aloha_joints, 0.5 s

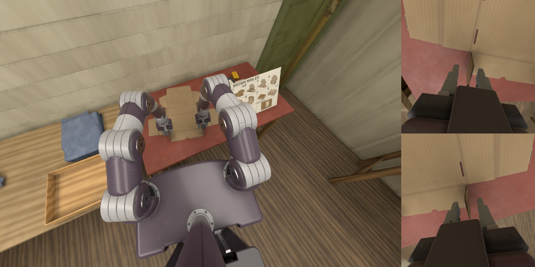R joints -6 55 29 75 0 21 7, 476 -148 77, -1 0 -100, -3 -100 0, 40. L joints -12 60 25 73 0 23 9, 486 101 75, -1 0 -100, -4 -100 0, 40. Torso joints 850. Base. Camera 4 -16 906, 44 -11 -89, -24 -97 0
[-0.203, 1.039, 0.428, 1.280, 0.008, 0.397, 0.160, 0.43, -0.097, 0.966, 0.513, 1.309, 0.009, 0.361, 0.121, 0.43, 0.850, 0.000, 0.000, 0.000]

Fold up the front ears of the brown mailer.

[-0.204, 1.093, 0.429, 1.242, 0.000, 0.378, 0.168, 0.43, -0.098, 1.025, 0.514, 1.267, 0.000, 0.341, 0.131, 0.43, 0.850, 0.000, 0.000, 0.000]
